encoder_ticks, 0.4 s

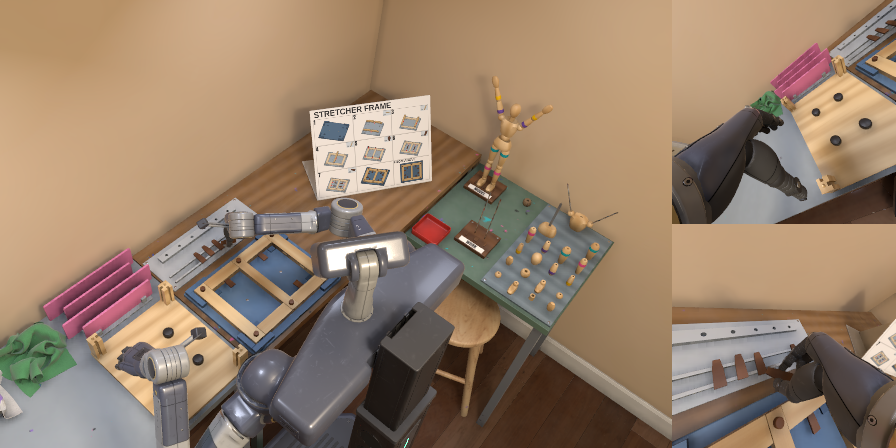R joints 27 71 -80 83 32 -95 97, 598 -154 50, 10 9 -99, 71 -71 1, 4, tips 15 34 124, 16 60 125, 6 45 63, -10 41 56, -22 41 51. L joints -99 -67 140 129 76 -112 27, 347 321 203, 0 0 -100, -100 0 0, 96, tips 15 12 123, 21 -106 124, 4 -106 125, -13 -107 122, -28 -104 102. Torso joints 500. Base. Camera -335 659 1571, 37 -54 -76, -76 -64 9
2352,2861,1137,2998,2413,969,3153,4,15,34,124,16,60,125,6,45,63,-10,41,56,-22,41,51,917,1291,3641,3515,2914,775,2353,96,15,12,123,21,-106,124,4,-106,125,-13,-107,122,-28,-104,102,500,0,0,2048

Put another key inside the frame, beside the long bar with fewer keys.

2541,2843,1073,3221,2511,1182,2808,0,16,51,119,18,43,119,6,45,62,-11,43,55,-21,41,51,918,1294,3638,3516,2911,777,2351,96,15,12,123,21,-106,124,4,-106,125,-13,-107,122,-28,-104,102,501,0,0,2048
